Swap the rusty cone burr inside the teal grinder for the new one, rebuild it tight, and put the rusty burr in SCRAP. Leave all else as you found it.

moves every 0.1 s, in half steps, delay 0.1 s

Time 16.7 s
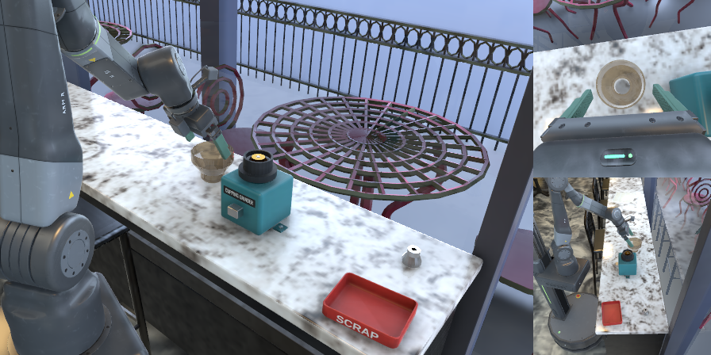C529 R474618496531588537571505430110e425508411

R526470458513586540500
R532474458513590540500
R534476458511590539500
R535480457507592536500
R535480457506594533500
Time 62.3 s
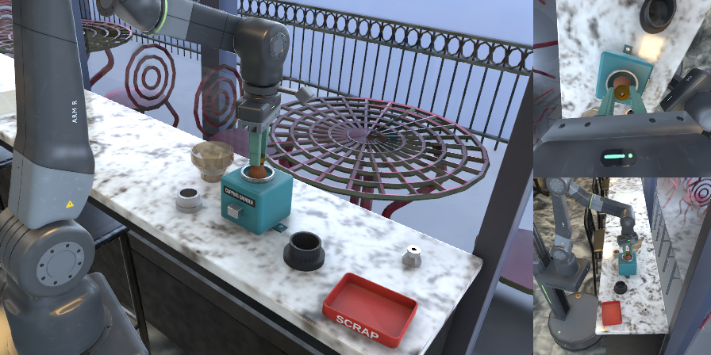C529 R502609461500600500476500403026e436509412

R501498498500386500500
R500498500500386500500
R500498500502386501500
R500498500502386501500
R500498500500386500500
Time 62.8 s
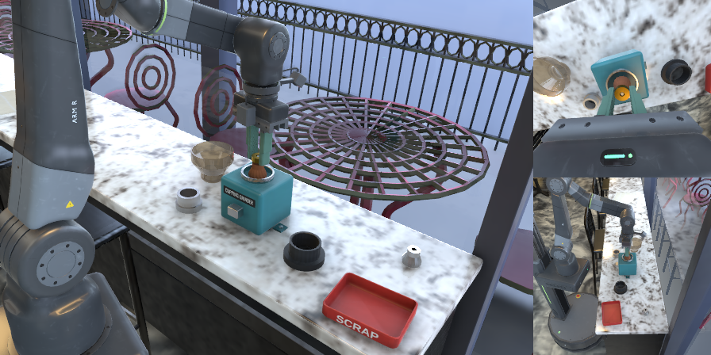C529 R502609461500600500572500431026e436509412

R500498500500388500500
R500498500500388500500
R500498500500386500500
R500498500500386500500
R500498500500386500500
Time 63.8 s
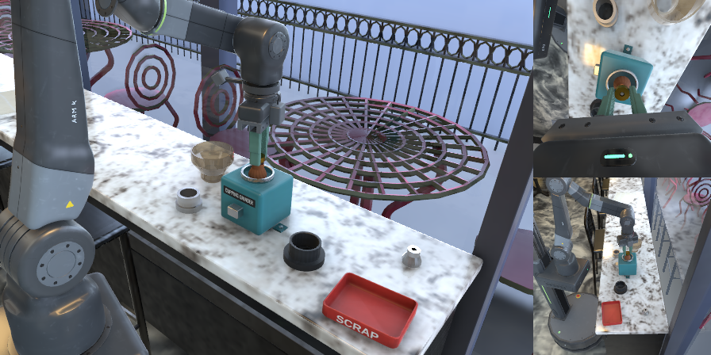C529 R502609461500600500524500597026e435509412

R500498500500412500500
R500498500500456500500
hold
hold
R501498498500500500510
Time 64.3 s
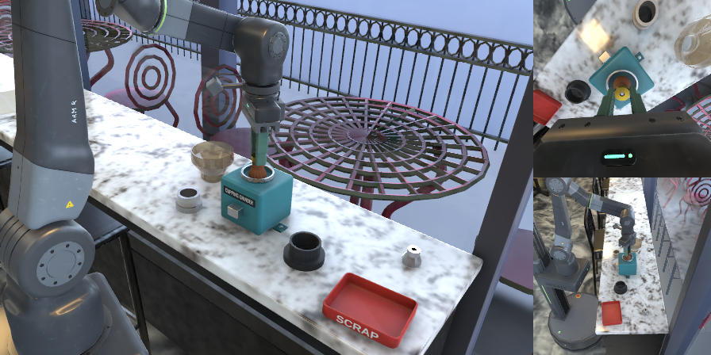C529 R502609461500600500473500596026e435509412

hold
hold
hold
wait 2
R498500499500510500500
R498500499500548500500
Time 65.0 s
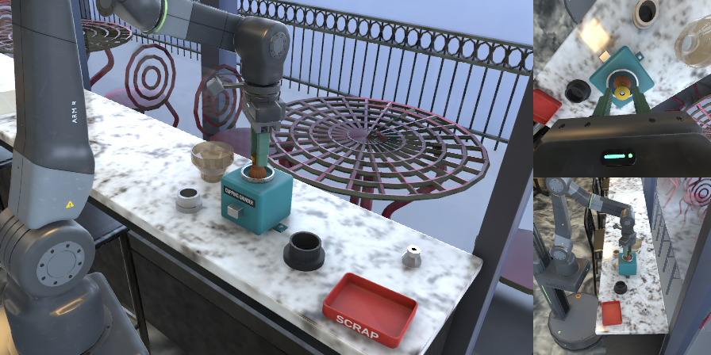C529 R502609461500600500474500596036e435509412

R498500499500588500500
R498498499500608500500
R498498499500612500500
R499498497500614500500
R501500498500614500500
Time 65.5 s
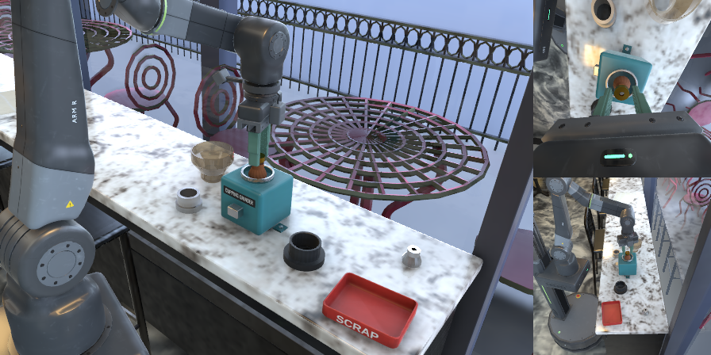C529 R502609461500600500546500589036e435509412

R501500498500614500500
R498500499500612500500
R498498499500612500500
R498498499500614500500
R501500498500614500500
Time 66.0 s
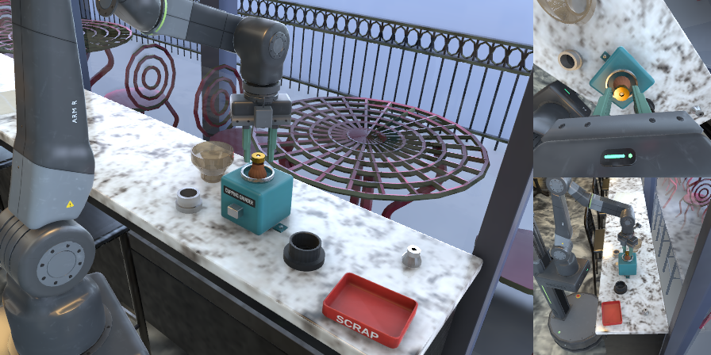C529 R502609461500600500600500504036e435509412

R499500497500612500500
R498500499500612500500
R498498499502614501500
R500498500502614501500
R501498498500612500500
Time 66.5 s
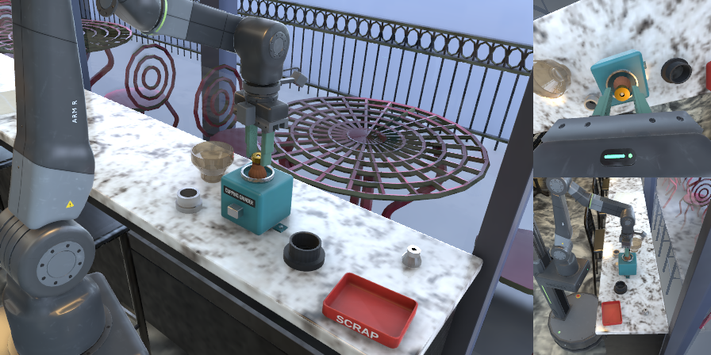C529 R502609461500600500554500416036e435509412

R498500499500612500500
R498500499500614500500
R498500499500614500500
R501500498500612500500
R499500497500612500500
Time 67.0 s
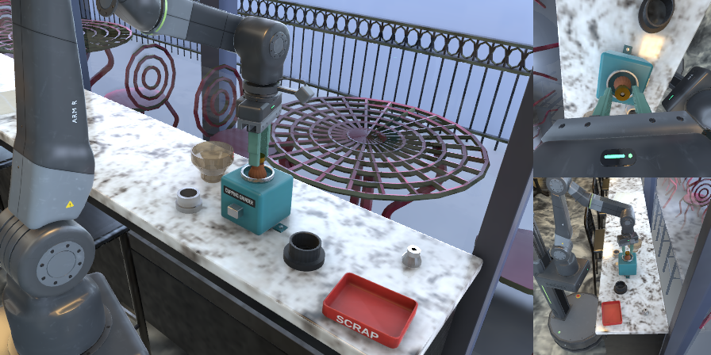C529 R502609461500600500454500411036e436509412

R499498497500606500500
R498498499500568500500
hold
hold
R500500500500500500464
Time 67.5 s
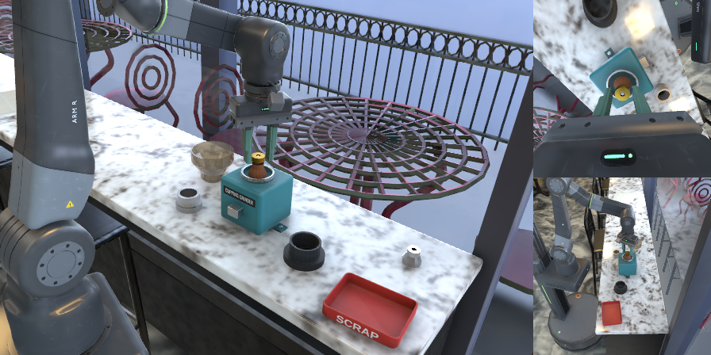C529 R502609461500600500407500463036e436509412

hold
hold
R499498497
hold
hold
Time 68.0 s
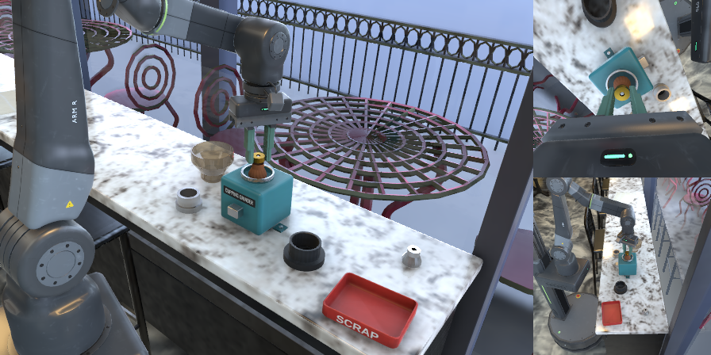C529 R502609461499600500407499464026e436509412

R501498498501492498500
R501498498501454498500
R501498498501414498500
R501498498501396498500
R501498498503392499500
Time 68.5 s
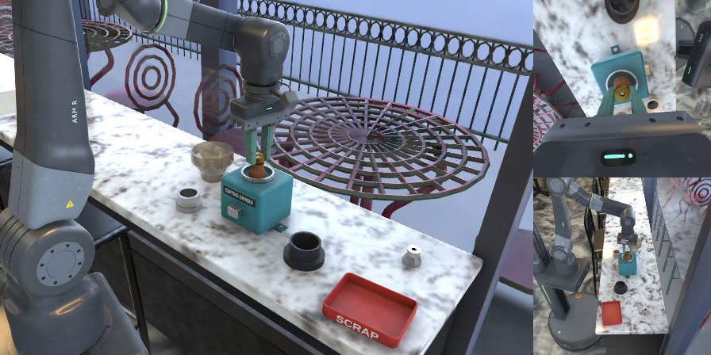C529 R502609461500600500430499429026e436509412

R501496498502390501500
R501496498500390500500
R503496499501390498500
R503496499501390498500
R502496501500390500500
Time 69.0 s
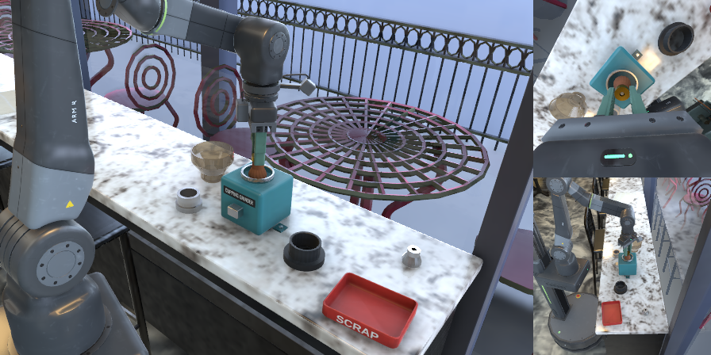C529 R502609461500600500523500403026e436509412

R502496501500392500500
R502496501502392501500
R502496501502390501500
R500494500503390499500
R500494500503390499500
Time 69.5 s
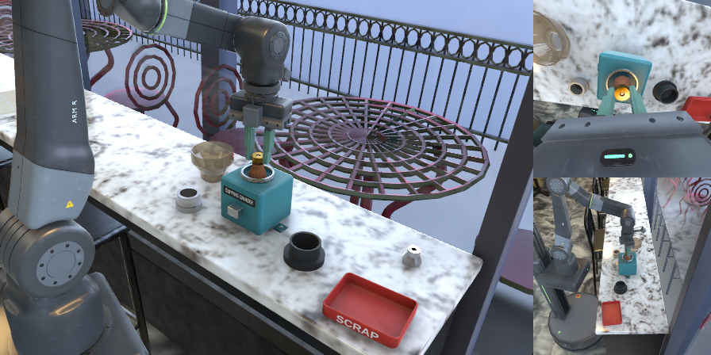C529 R502609461500600499595500468026e436509412

R500494500500390500500
R500494500500390500500
R500494500500392500500
R500494500500392500500
R500494500500390500500
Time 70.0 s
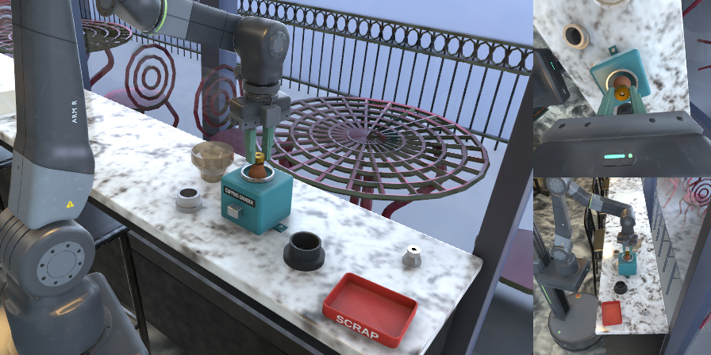C529 R502609461500600500578500563026e435509412

R500494500500390500500
R500494500500390500500
R500492500500390500500
R501494498500390500500
R499498497500398500500
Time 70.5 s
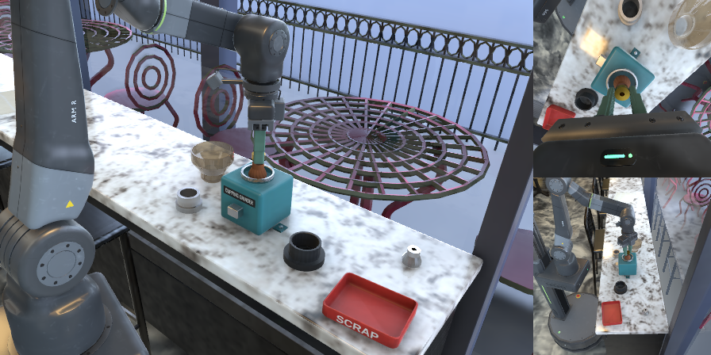C529 R502608461500600500488500599026e435509412

R498500499500436500500
hold
hold
R499498497500500500500
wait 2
R500490500
